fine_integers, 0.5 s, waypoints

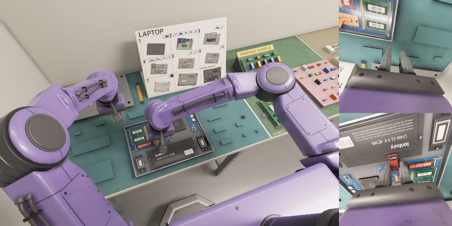R 417 95 28, 1 0 -100, 0 100 0, 25. L 548 238 73, 0 0 -100, 0 100 0, 25. Base. Camera 123 173 712, 50 -19 -84, -33 -95 2
41737,9464,2836,-11,31329,-37,2479,54815,23800,7348,37,31384,14,2481,0,0,0

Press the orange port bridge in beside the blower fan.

42416,7639,6963,-178,31422,-16,2479,63607,12522,5974,671,31375,45,2481,-28,0,0
